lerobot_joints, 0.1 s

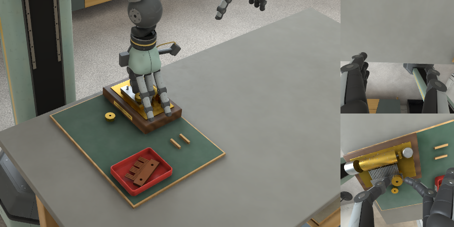R joints 125 -8 -139 105 -31 22 -153, 459 23 81, 0 0 -100, 99 -14 0, 31, tips 0 -25 145, 23 102 129, 0 24 146, -23 103 129. L joints -11 115 8 128 -72 17 -135, 374 417 178, 0 0 -100, 0 -100 0, 126, tips 0 76 145, 23 -74 147, 0 -74 147, -23 -74 147. Torso joints 685. Base. Camera 1219 -528 830, -57 50 -65, 59 80 8
{"right_j1.pos": 125.2, "right_j2.pos": -8.2, "right_j3.pos": -138.6, "right_j4.pos": 104.9, "right_j5.pos": -31.3, "right_j6.pos": 22.1, "right_j7.pos": -152.8, "right_grip.pos": 25, "right_thumb_x.pos": 0.0, "right_thumb_y.pos": -25.3, "right_thumb_z.pos": 145.3, "right_index_x.pos": 23.0, "right_index_y.pos": 102.4, "right_index_z.pos": 129.4, "right_middle_x.pos": 0.0, "right_middle_y.pos": 23.6, "right_middle_z.pos": 146.4, "right_ring_x.pos": -23.0, "right_ring_y.pos": 102.9, "right_ring_z.pos": 129.0, "left_j1.pos": -10.9, "left_j2.pos": 115.0, "left_j3.pos": 8.4, "left_j4.pos": 128.3, "left_j5.pos": -71.6, "left_j6.pos": 16.9, "left_j7.pos": -134.7, "left_grip.pos": 100, "left_thumb_x.pos": 0.0, "left_thumb_y.pos": 75.7, "left_thumb_z.pos": 144.9, "left_index_x.pos": 23.0, "left_index_y.pos": -74.1, "left_index_z.pos": 146.5, "left_middle_x.pos": 0.0, "left_middle_y.pos": -74.1, "left_middle_z.pos": 146.5, "left_ring_x.pos": -23.0, "left_ring_y.pos": -74.1, "left_ring_z.pos": 146.5, "t1.pos": 685.4, "forward.pos": 0.0, "left.pos": 0.0, "turn_left.pos": 0.0}

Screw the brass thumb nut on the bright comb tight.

{"right_j1.pos": 124.9, "right_j2.pos": -7.8, "right_j3.pos": -138.1, "right_j4.pos": 104.9, "right_j5.pos": -32.1, "right_j6.pos": 22.1, "right_j7.pos": -152.2, "right_grip.pos": 25, "right_thumb_x.pos": 0.0, "right_thumb_y.pos": -24.8, "right_thumb_z.pos": 145.2, "right_index_x.pos": 23.0, "right_index_y.pos": 102.4, "right_index_z.pos": 129.5, "right_middle_x.pos": 0.0, "right_middle_y.pos": 23.1, "right_middle_z.pos": 146.3, "right_ring_x.pos": -23.0, "right_ring_y.pos": 102.2, "right_ring_z.pos": 129.7, "left_j1.pos": -10.8, "left_j2.pos": 115.0, "left_j3.pos": 8.4, "left_j4.pos": 128.3, "left_j5.pos": -71.6, "left_j6.pos": 16.9, "left_j7.pos": -134.7, "left_grip.pos": 100, "left_thumb_x.pos": 0.0, "left_thumb_y.pos": 75.8, "left_thumb_z.pos": 144.9, "left_index_x.pos": 23.0, "left_index_y.pos": -74.1, "left_index_z.pos": 146.5, "left_middle_x.pos": 0.0, "left_middle_y.pos": -74.1, "left_middle_z.pos": 146.5, "left_ring_x.pos": -23.0, "left_ring_y.pos": -74.1, "left_ring_z.pos": 146.5, "t1.pos": 685.1, "forward.pos": 0.0, "left.pos": 0.0, "turn_left.pos": 0.0}
